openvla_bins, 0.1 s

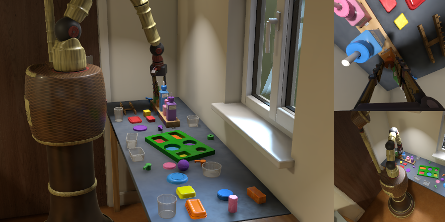R -38 -111 2658, 6 87 49, -96 -8 28, 36. Camera 1633, 0 -95 -32

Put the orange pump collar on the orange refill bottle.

128 128 128 128 128 128 89
